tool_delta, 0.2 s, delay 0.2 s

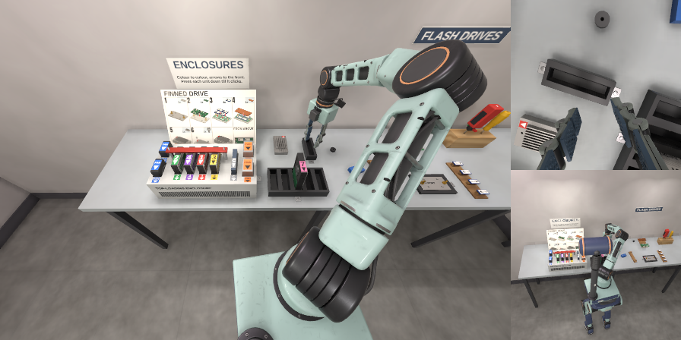R 258 574 613, 0 100 -1, 57 0 -82, 47. Base. Head -9 53. Camera 688, 0 79 61, 100 0 0

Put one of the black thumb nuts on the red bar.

R588531527500500487500 B500500500
